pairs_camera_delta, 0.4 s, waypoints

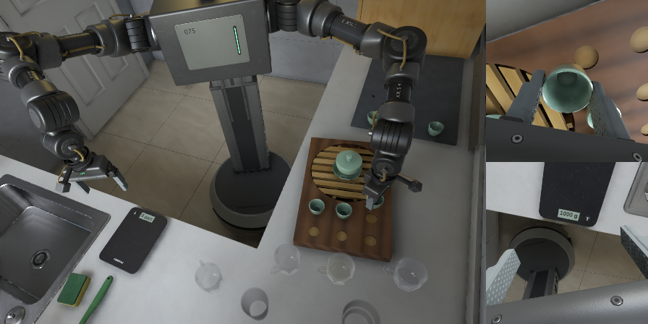R -405 75 938, 16 61 78, -99 11 12, 110. L 405 115 981, 15 61 78, -71 61 -34, 47. Base. Camera 1010, -16 -61 -78

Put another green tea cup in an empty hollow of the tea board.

R: position x=+0 y=-1 z=+0 | L: position x=-4 y=+35 z=+1 rotation rx=-0.2 ry=-0.5 rz=-1.4 grip=-2 | base forward=+0 left=+0 turn_left=+0.0
